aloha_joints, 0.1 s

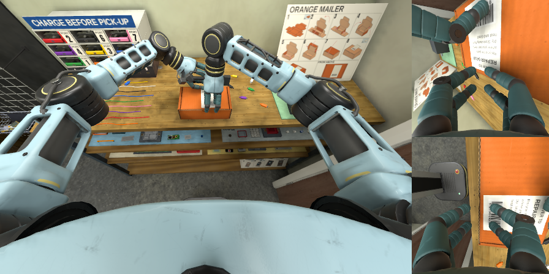R joints 74 15 -69 78 80 -104 60, 485 -30 936, -13 5 -99, 99 1 -13, 32, tips 19 -24 131, 19 24 131, -19 24 130, -19 -24 131. L joints 81 15 -86 46 129 -65 -77, 611 -13 940, -1 -75 -67, 8 66 -74, 13, tips 18 14 131, 19 -15 131, -19 -15 131, -19 15 131. Torso joints 669. Base. Camera 116 -2 1351, 48 -1 -88, -2 -100 0
[1.415, 0.270, -1.507, 0.804, 2.246, -1.129, -1.342, 0.12, 0.018, 0.014, 0.131, 0.019, -0.015, 0.131, -0.019, -0.015, 0.131, -0.019, 0.015, 0.131, 1.298, 0.261, -1.200, 1.368, 1.390, -1.818, 1.046, 0.29, 0.019, -0.024, 0.131, 0.019, 0.024, 0.131, -0.019, 0.024, 0.130, -0.019, -0.024, 0.131, 0.669, 0.000, 0.000, 0.000]

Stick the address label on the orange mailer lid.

[1.415, 0.272, -1.501, 0.775, 2.247, -1.152, -1.367, 0.24, 0.018, 0.028, 0.134, 0.019, -0.015, 0.131, -0.019, -0.016, 0.131, -0.019, 0.016, 0.131, 1.309, 0.231, -1.216, 1.313, 1.384, -1.834, 1.034, 0.29, 0.019, -0.024, 0.131, 0.019, 0.025, 0.131, -0.019, 0.030, 0.132, -0.019, -0.025, 0.131, 0.669, 0.000, 0.000, 0.000]
